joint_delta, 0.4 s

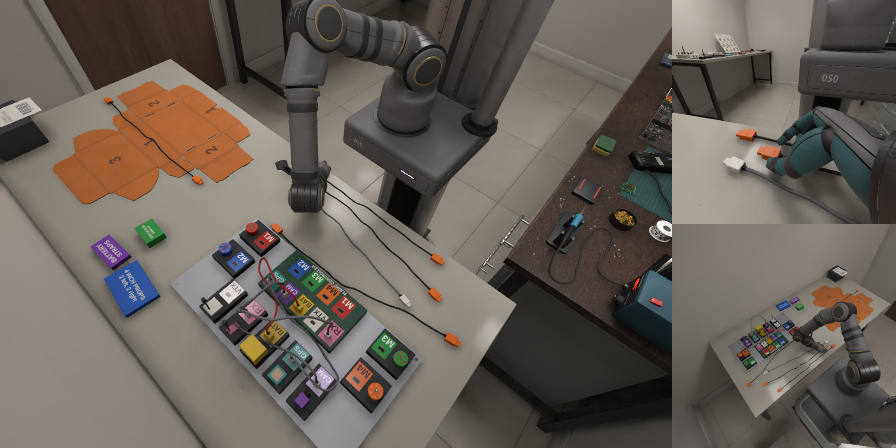R joints 28 61 35 107 -51 91 -116, 301 -104 15, -12 -69 -71, -99 12 5, 12, tips 12 22 104, 13 57 106, 5 37 61. Torso joints 578. Base. Camera 747 357 696, -45 -36 -82, -67 74 5

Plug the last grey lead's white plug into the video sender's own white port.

R481475529509540523517499t501500500i500500500m500500501
